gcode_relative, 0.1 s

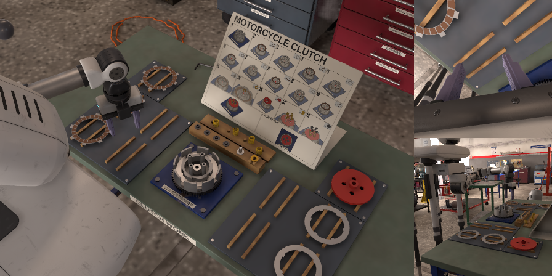R 560 226 89, 0 0 -100, 89 -46 0, 61. Base. Camera 34 -474 1026, 51 40 -76, 62 -79 0

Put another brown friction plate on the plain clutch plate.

G91 G1 X-4.1 Y24.3 Z-4.3 A0.0 B0.3 C3.6 S60.8
